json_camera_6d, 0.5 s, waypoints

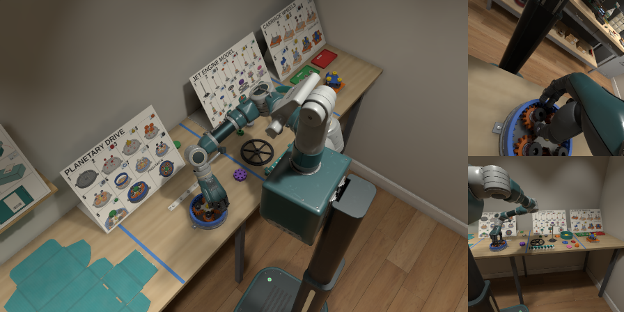R -58 177 1486, 1 62 79, 60 63 -50, 33, tips 14 22 124, 24 70 125, 6 70 125, -10 40 66, -22 39 60. Base. Camera 1351, 0 -61 -79
{"arm": {"position": [-0.058, 0.177, 1.486], "rotation": [0.800, -0.475, 0.367, 0.601, 0.625, -0.499], "gripper": 0.033, "thumb": [0.014, 0.022, 0.124], "index": [0.024, 0.070, 0.125], "middle": [0.006, 0.070, 0.125], "ring": [-0.010, 0.040, 0.066], "little": [-0.022, 0.039, 0.060]}, "base": [0.000, 0.000, 0.000]}

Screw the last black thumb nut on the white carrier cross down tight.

{"arm": {"position": [-0.062, 0.178, 1.495], "rotation": [0.801, -0.475, 0.365, 0.599, 0.627, -0.498], "gripper": 0.032, "thumb": [0.015, 0.023, 0.125], "index": [0.024, 0.070, 0.125], "middle": [0.006, 0.070, 0.125], "ring": [-0.010, 0.040, 0.065], "little": [-0.021, 0.039, 0.060]}, "base": [0.000, 0.000, 0.000]}
